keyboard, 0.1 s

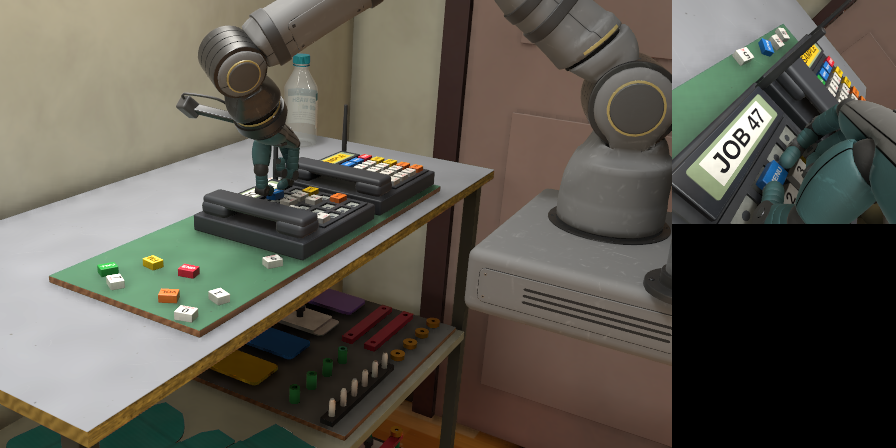R -66 339 987, 0 100 0, 53 0 85, 8, tips 14 24 91, 15 52 92, 5 37 53. Base. Camera 1094, 1 36 93, 100 -4 0

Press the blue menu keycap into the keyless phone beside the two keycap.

> x8 thumb 0 1 -1 index 1 -1 -1
